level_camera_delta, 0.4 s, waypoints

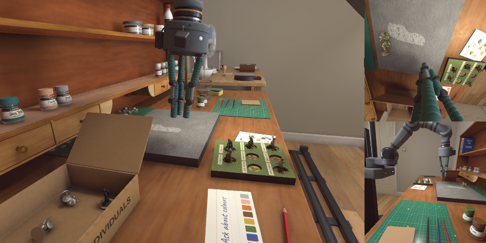R -9 145 505, -11 99 -5, 79 11 60, 19. Base. Camera 245, -1 32 95, 100 2 0

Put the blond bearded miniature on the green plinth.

R457500545504431527500 B500500500
